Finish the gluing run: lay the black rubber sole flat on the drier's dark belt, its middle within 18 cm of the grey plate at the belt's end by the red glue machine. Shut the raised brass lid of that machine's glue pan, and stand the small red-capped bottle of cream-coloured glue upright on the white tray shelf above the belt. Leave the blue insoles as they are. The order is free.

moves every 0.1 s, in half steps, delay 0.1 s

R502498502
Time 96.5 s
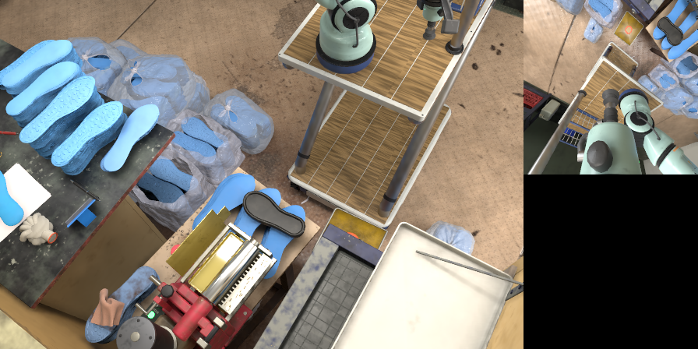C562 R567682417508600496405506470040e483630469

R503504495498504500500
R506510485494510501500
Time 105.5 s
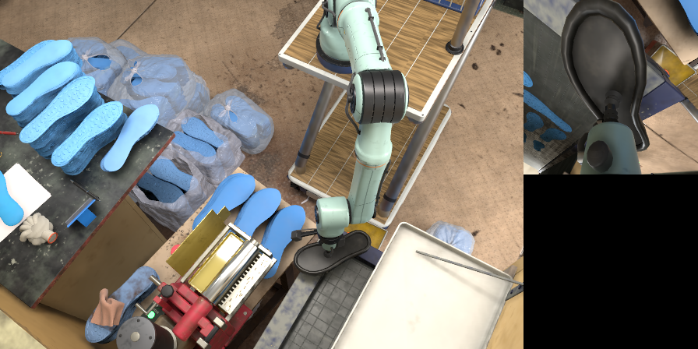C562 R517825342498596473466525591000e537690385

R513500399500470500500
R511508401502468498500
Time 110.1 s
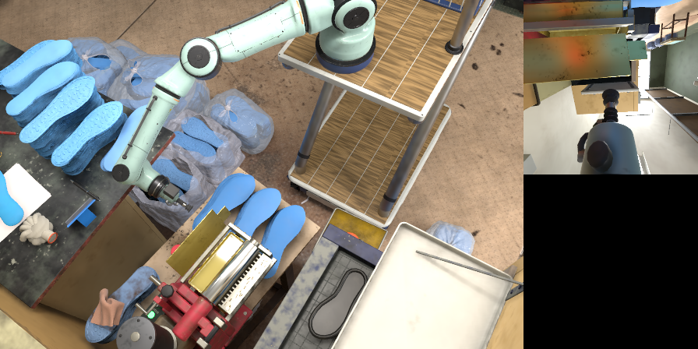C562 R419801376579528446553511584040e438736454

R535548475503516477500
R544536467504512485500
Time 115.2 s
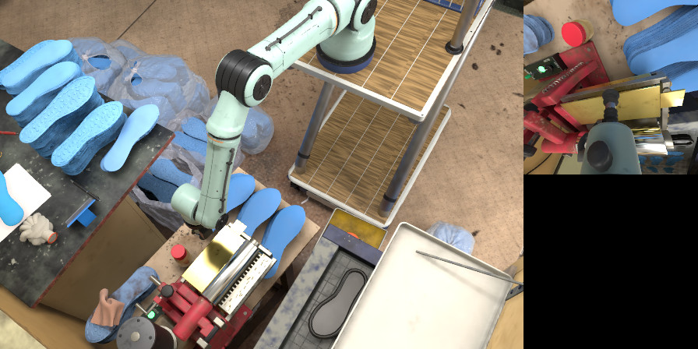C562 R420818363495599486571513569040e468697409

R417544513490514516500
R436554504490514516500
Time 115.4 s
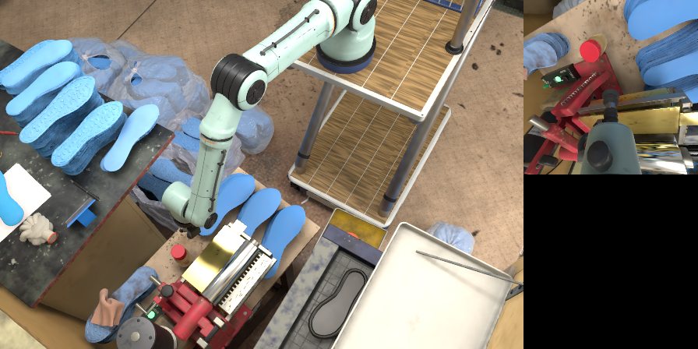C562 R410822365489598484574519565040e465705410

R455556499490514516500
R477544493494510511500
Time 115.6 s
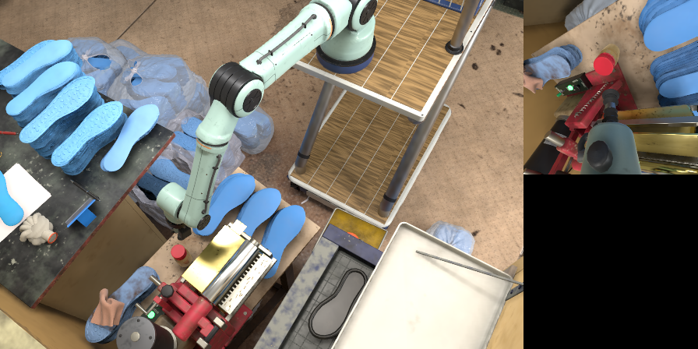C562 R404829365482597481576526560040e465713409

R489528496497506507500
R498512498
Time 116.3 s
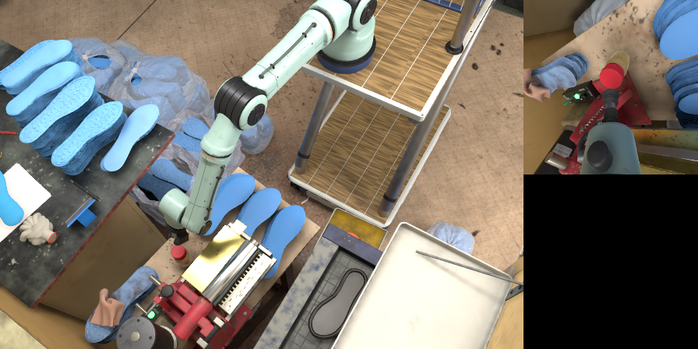C562 R401835364478595480577530556040e466718408

R495518497
R493534491
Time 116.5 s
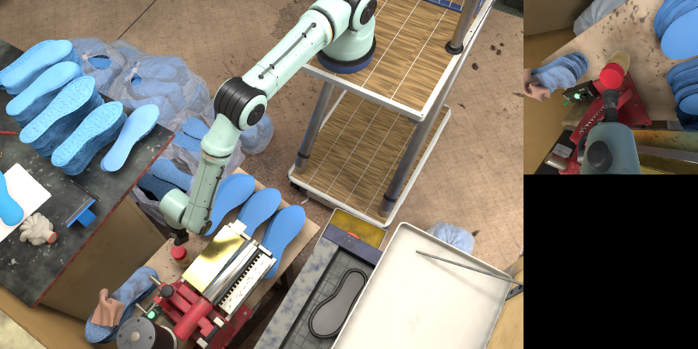C562 R401836364478595479577530556000e465721408

R490546489
R491538491
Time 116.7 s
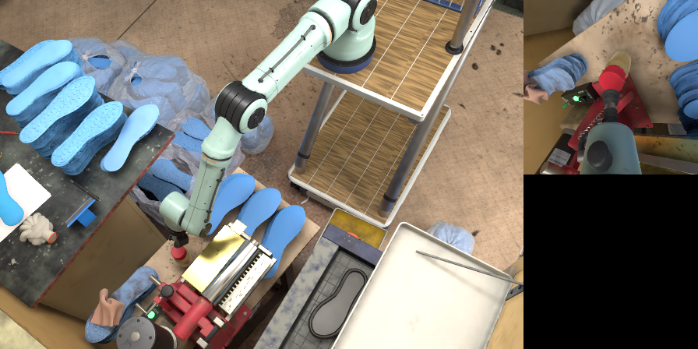C562 R399841362478595479577530556000e465728409

R493524493e508546501
R495514495
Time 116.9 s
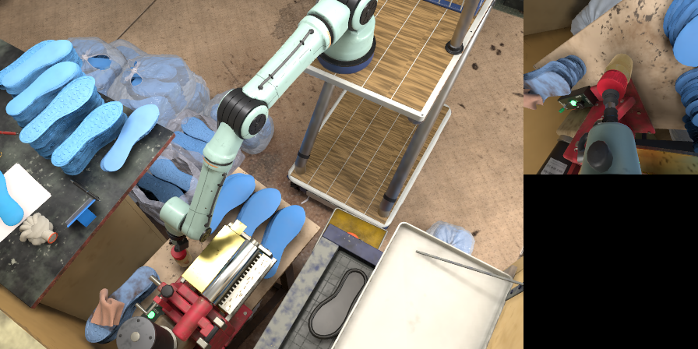C562 R398845362478595479577530556000e466733409

R497510496
hold
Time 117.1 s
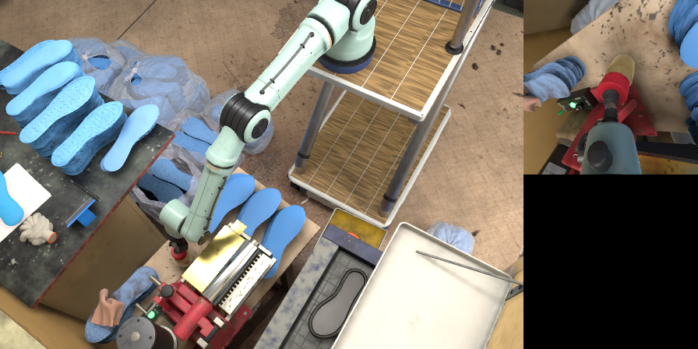C562 R398846361478595479577530556000e466736410

R502502500
hold
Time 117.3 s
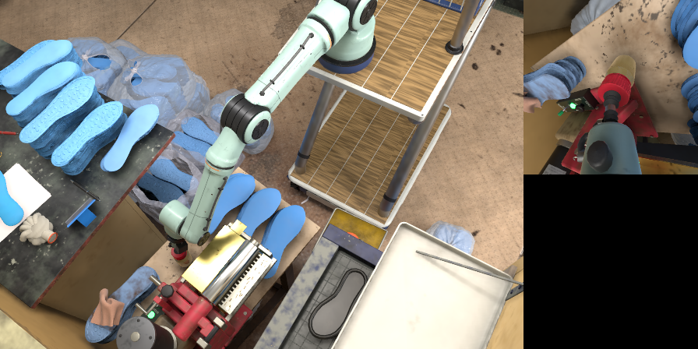C562 R397847361478595479577530556000e466736410

hold
hold
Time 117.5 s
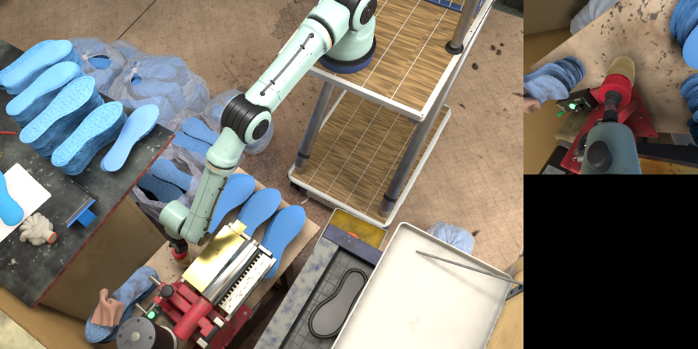C562 R398847361478595480577530556000e467736410

R500486500
R500470500
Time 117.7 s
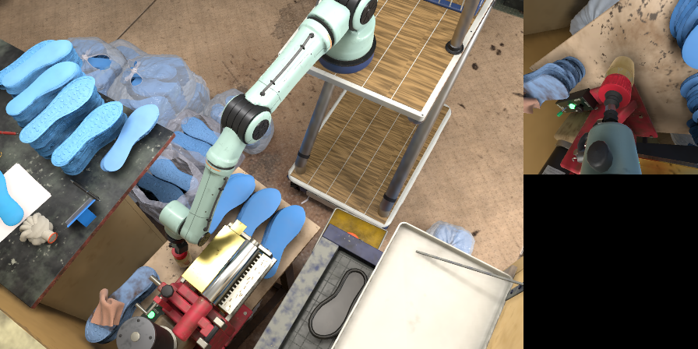C562 R398847361478595480577530556000e466735409

R502442500500498502500
R504418499500496502500
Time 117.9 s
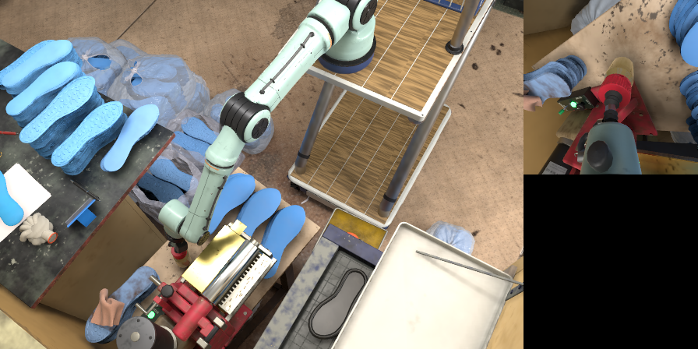C562 R398843361478595479577530556000e466729409

R508400497500494500500
R514394496500494500500
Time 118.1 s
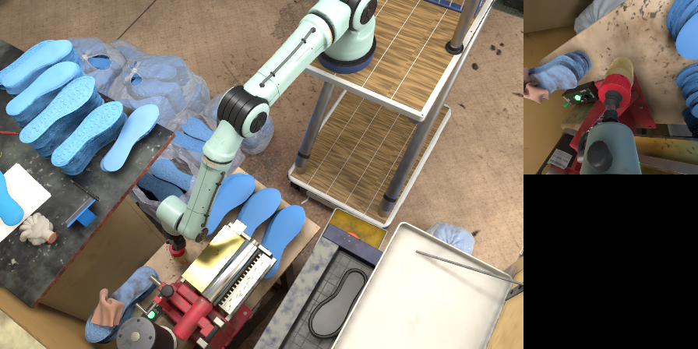C562 R398833361478595479576531558000e466717408

R519392493500494500500
R525394490500494500500
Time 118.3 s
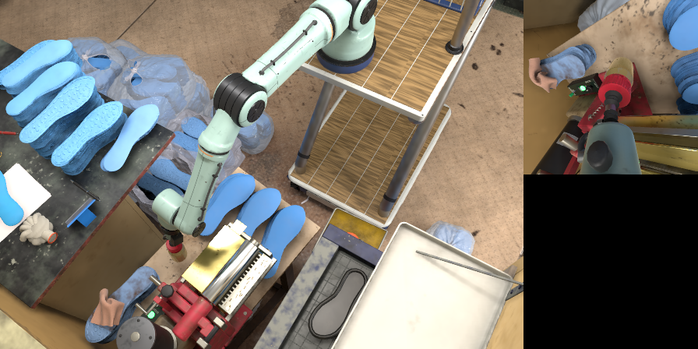C562 R400821360478595478574531560000e467705408

R530396487500494500500
R536398484500494500500
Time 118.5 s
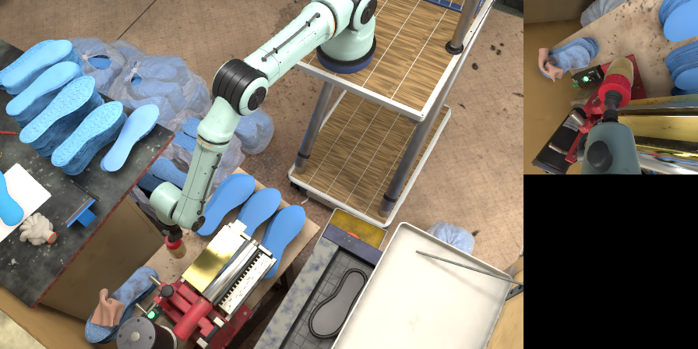C562 R403810358479595478573530561000e470695408

R542402482500492500500
R549406478500488500500
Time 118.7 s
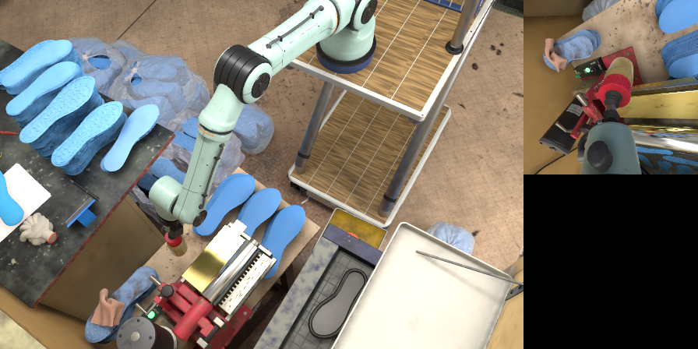C562 R407799357479595477571530563000e473685409

R555410477500486500500
R561412475498484500500
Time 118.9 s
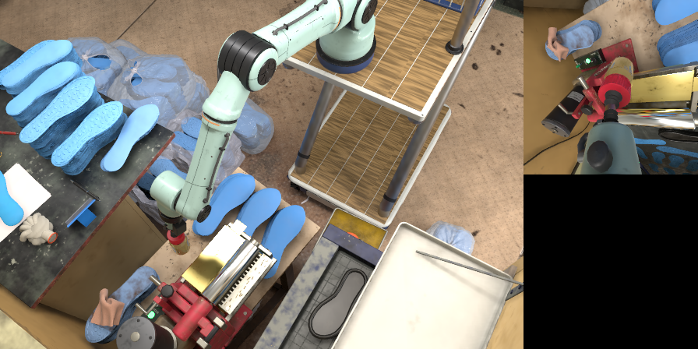C562 R413789354481595477568530567000e478676410

R565418472498484500500
R570424471498484500500
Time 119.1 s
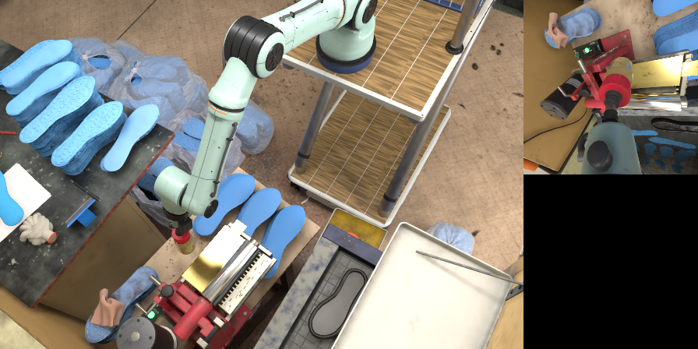C562 R419780351482595475564531571000e482668411

R576430468500484500500e553446502
R578432466500484500500
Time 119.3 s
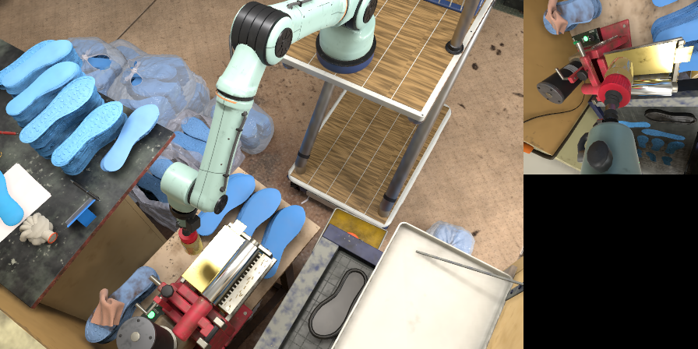C562 R427772348483595473559531574000e488662412

R579438464498484500500
R582442465498486500500
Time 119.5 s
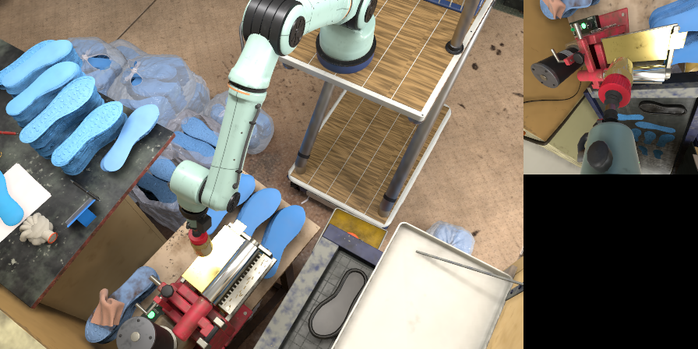C562 R436765344485595473555531578000e493657412

R588446464500488502500
R587448462500488502500
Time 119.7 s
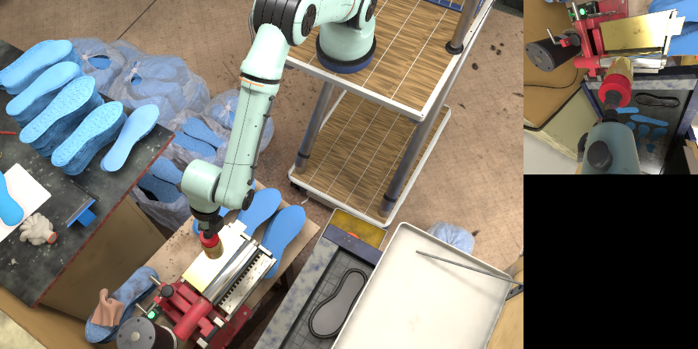C562 R445758340486595471550531580000e500653413

R587448462498488500500
R587448462498488500500
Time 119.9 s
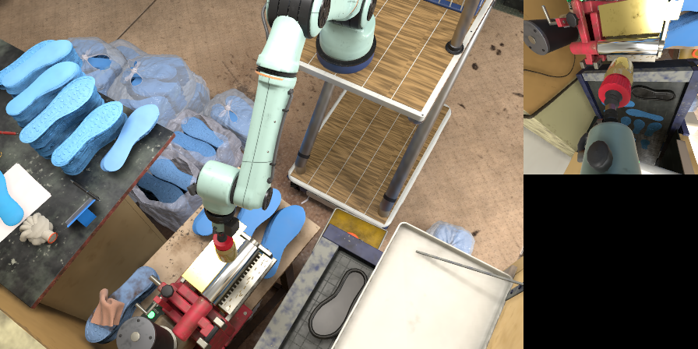C562 R455753336487595471546531583000e505649413

R587450462498488500500
R587452462498488500500
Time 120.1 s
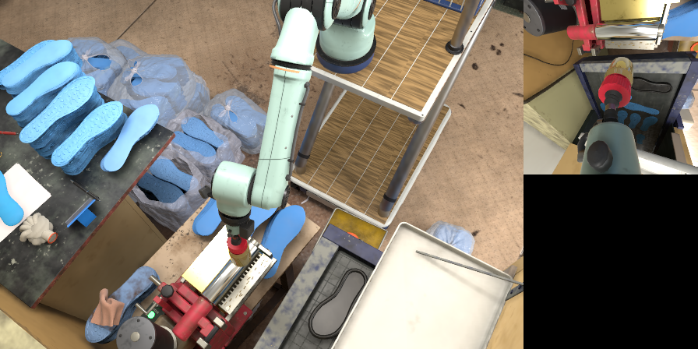C562 R465748331489595470542532585000e511647414

R589452462498488500500
R591454460498488500500
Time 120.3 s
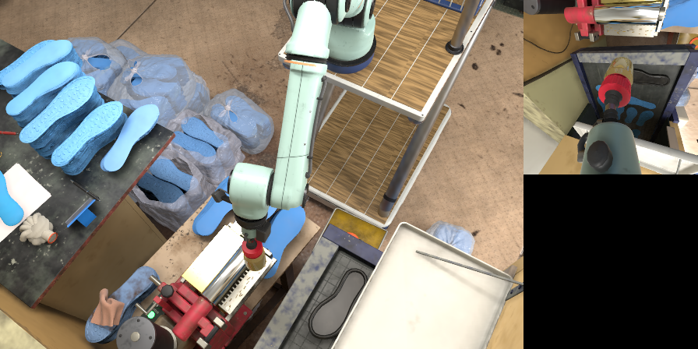C562 R475742327490595469538532586000e515645414

R589454460498488500500e544490499
R589456462498486500500e542494498
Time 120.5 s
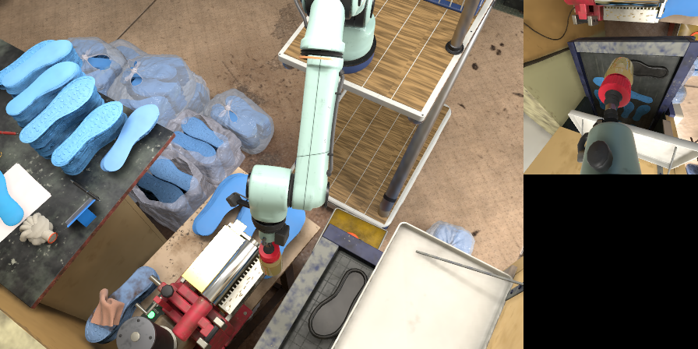C562 R485737322491594468534533588000e520644414

R591460462500484500500
R591460462500484500500
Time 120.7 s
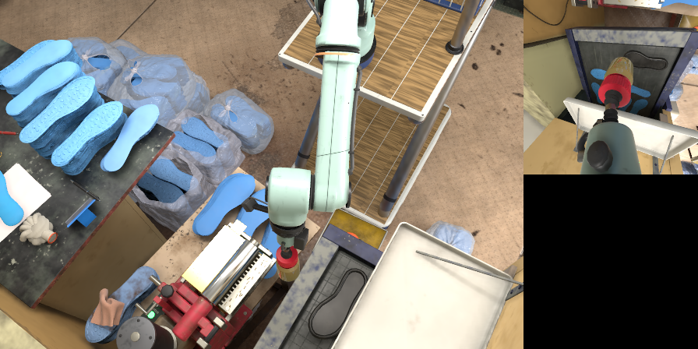C562 R495733318493594468529533590000e524643414

R593462460498486500500
R593466460498486500500
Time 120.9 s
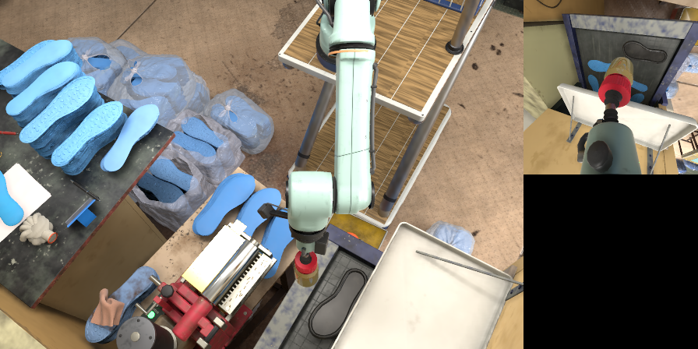C562 R505729314495594468524533591000e528643413

R593470460502486500500
R595472459506486499500
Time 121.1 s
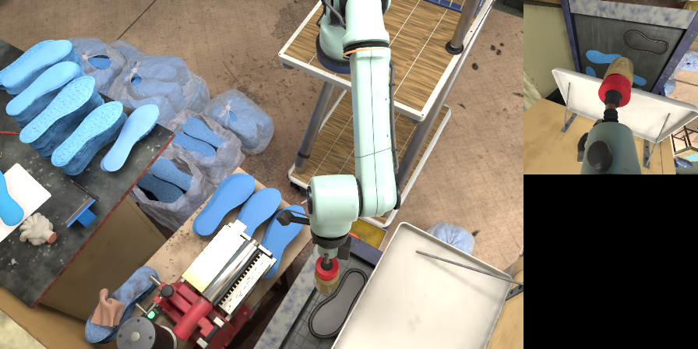C562 R515725309497595468519532593000e531645411

R597474459506484499500
R597482459506484499500
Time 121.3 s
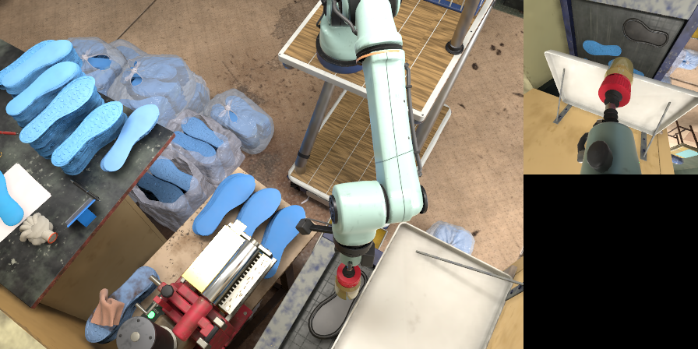C562 R526723304499595470514530595000e535648408

R593496460506486499500
R585512463506488501500
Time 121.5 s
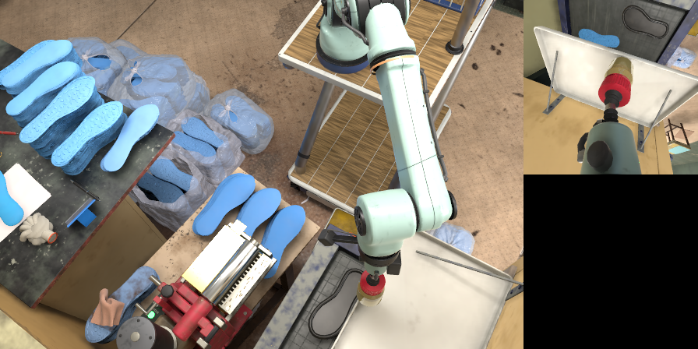C562 R536721300501596473508527596000e538653404

R563534474504492501500
R540552486504496499500
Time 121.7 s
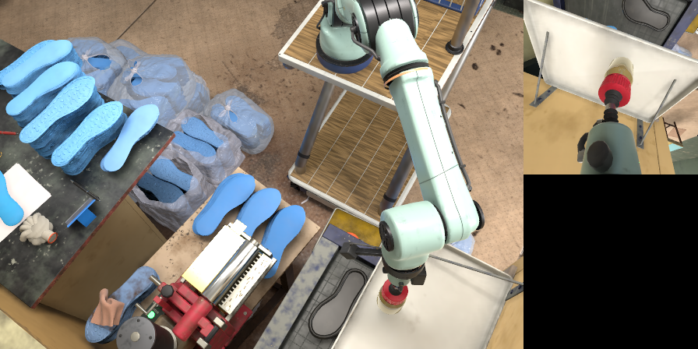C562 R545724296501597476504524597000e542659400

R519546493
R508532499
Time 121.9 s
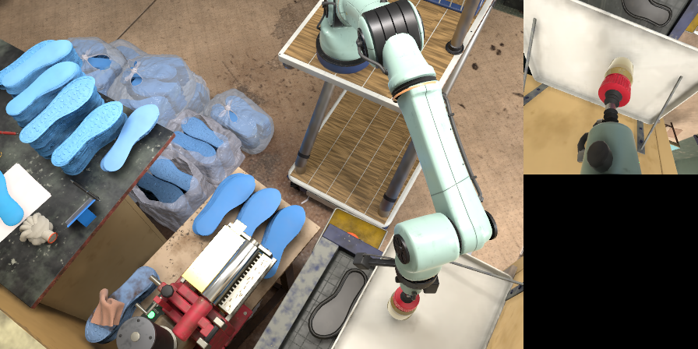C562 R548730294502597477503523597000e543662398

R500518502
R500512502
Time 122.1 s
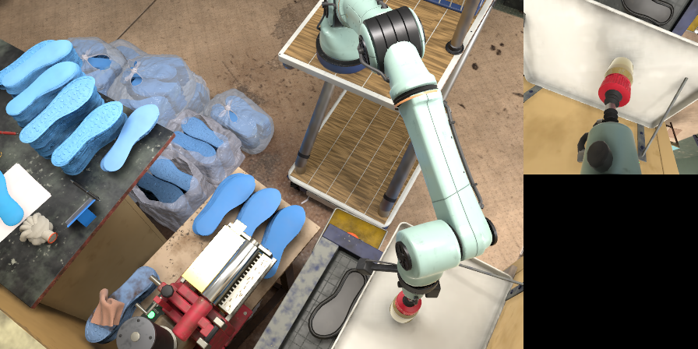C562 R549733294502597477503523597000e543663397

hold
R500500502
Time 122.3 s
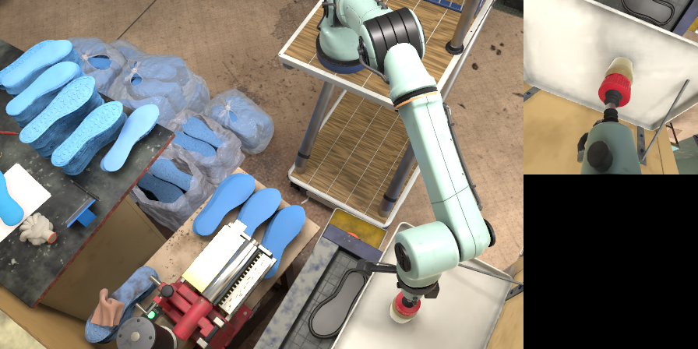C562 R549734294502597477503523597000e543663397

hold
hold
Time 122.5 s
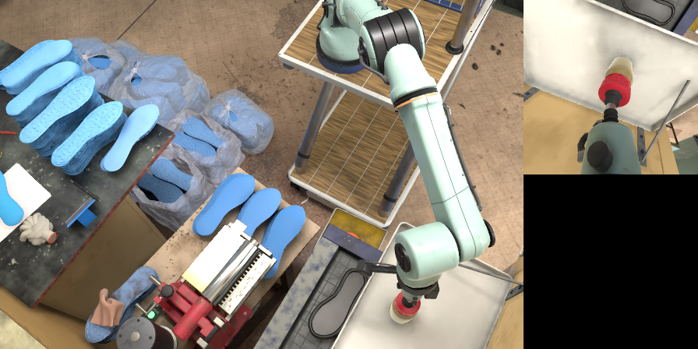C562 R549735294502597477503523597000e543663397

hold
hold
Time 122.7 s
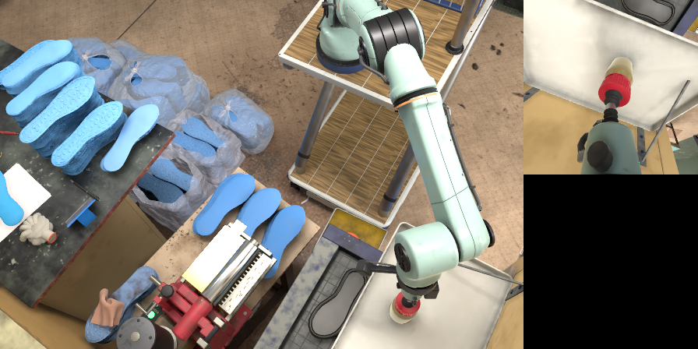C562 R549735294502597477503523597000e543663397

hold
R500498502
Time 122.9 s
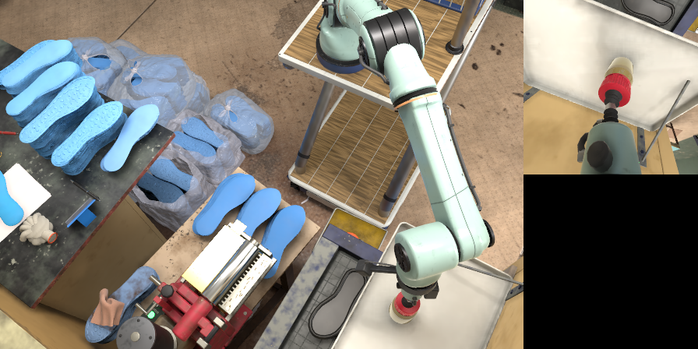C562 R549735294502597477503523597000e543663397

hold
hold
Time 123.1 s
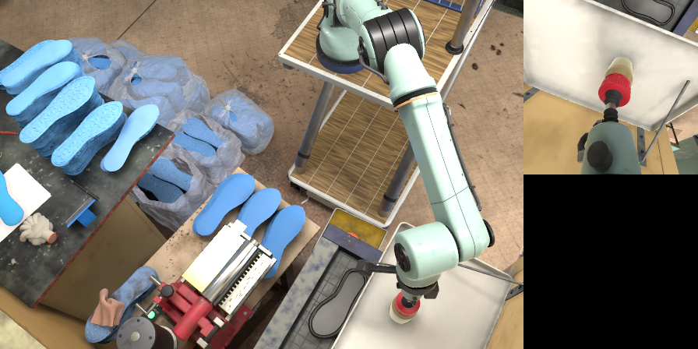C562 R549735294502597477503523597000e543663397

R500498502500500500530
hold
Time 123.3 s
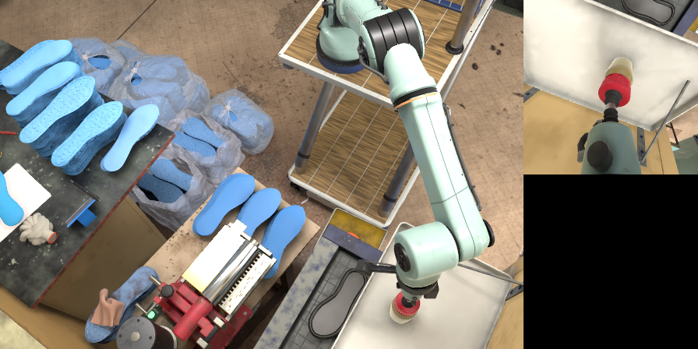C562 R549735294502597477503523597000e543663397

hold
hold
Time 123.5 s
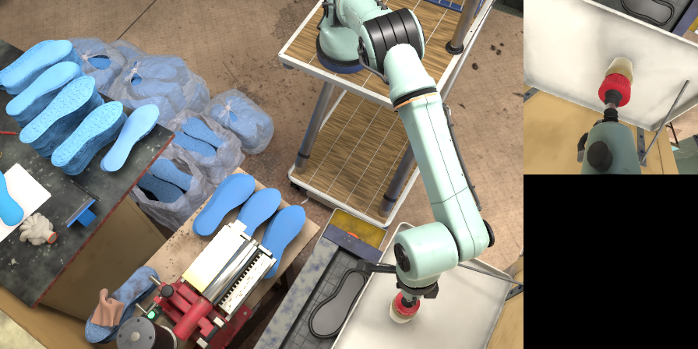C562 R549735294502597477503523597040e543663397

hold
hold
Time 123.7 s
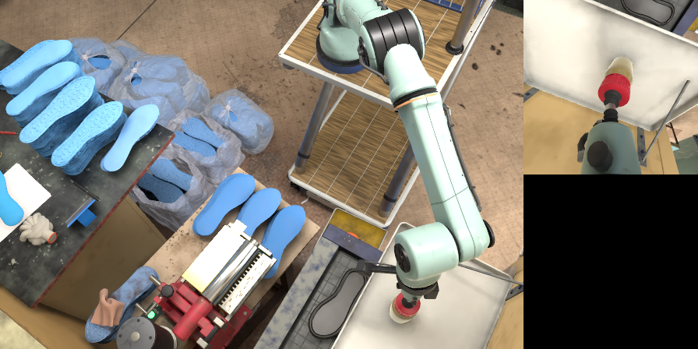C562 R549734294502597477503523597040e543663397

R500492502
R500482502
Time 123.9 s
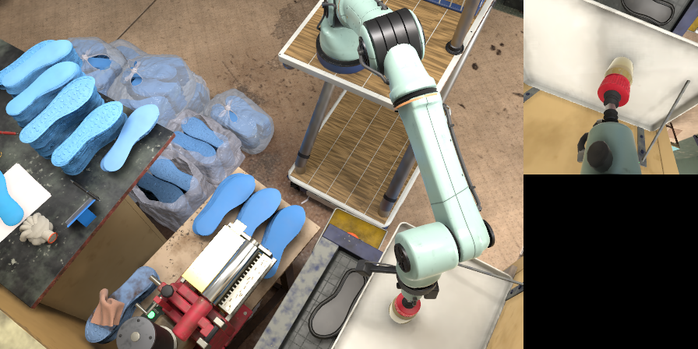C562 R549734294502597477503523597040e543663397

R499468508498500500500
R498454516496500501500
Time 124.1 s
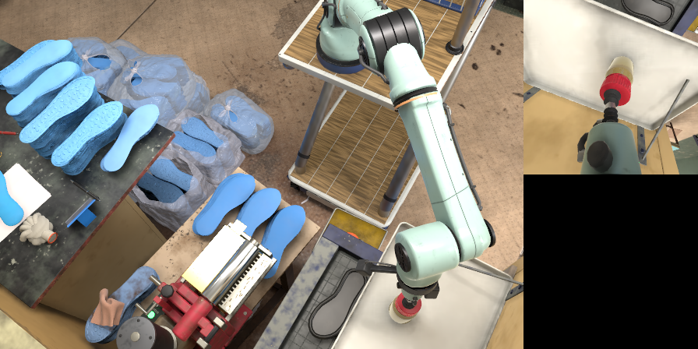C562 R549732294502597477503523597040e543662398

R497442535492500499500e504442542
R497438561488500500500
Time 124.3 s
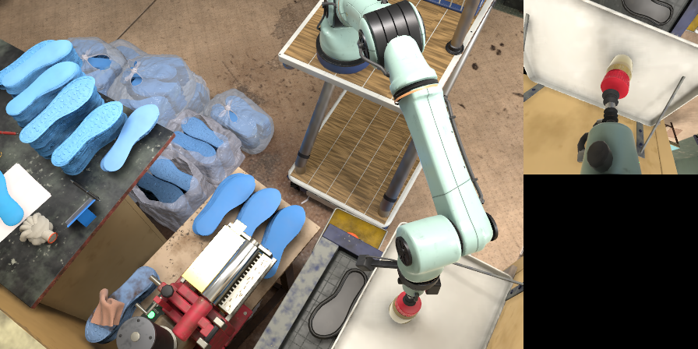C562 R549727296502597475503525597040e543655403

R496442580486500500500
R495456586488500498500
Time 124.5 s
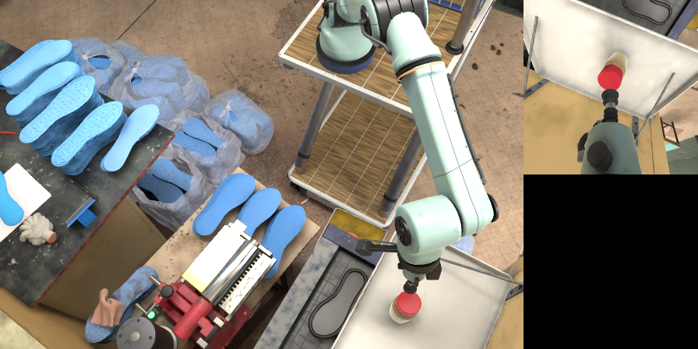C562 R548720304502595470503530595040e543644412

R495470574492500499500
R496480551494500501500
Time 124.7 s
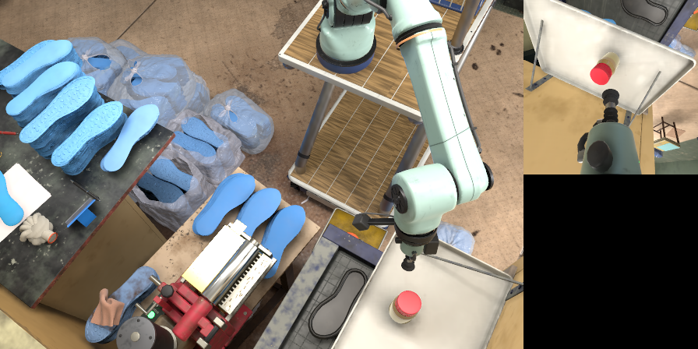C562 R547716313503594466503534594040e543637421

R500490528
R500494512
